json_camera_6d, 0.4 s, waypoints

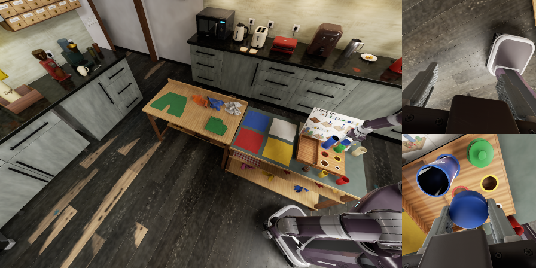R 1162 63 1200, 3 57 82, 78 50 -37, 55. L 379 502 794, 3 57 82, 88 -40 25, 94. Base. Camera 1286, -3 -57 -82
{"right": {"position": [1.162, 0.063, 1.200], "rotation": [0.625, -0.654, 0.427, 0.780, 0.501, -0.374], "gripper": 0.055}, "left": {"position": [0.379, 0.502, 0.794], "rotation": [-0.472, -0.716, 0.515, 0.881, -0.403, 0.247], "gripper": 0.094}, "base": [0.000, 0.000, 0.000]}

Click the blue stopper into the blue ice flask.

{"right": {"position": [1.153, 0.034, 1.222], "rotation": [0.467, -0.737, 0.489, 0.884, 0.372, -0.284], "gripper": 0.046}, "left": {"position": [0.378, 0.503, 0.793], "rotation": [-0.472, -0.716, 0.514, 0.881, -0.403, 0.247], "gripper": 0.094}, "base": [0.000, 0.000, 0.001]}
